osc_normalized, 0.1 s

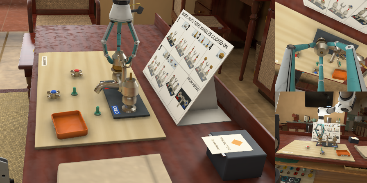R 664 -198 123, 0 0 -100, -23 -97 0, 48, tips 0 -29 199, 27 16 199, -27 16 199. Base. Camera 298 -1375 626, 31 83 -45, 94 -33 6

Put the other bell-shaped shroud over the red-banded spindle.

[0.001, 0.001, -0.031, 0.000, 0.000, 0.000, 0.62, 0.000, 0.000, 0.000, 0.000, 0.000, 0.000, 0.000, 0.000, 0.000, 0.000, 0.000, 0.000]
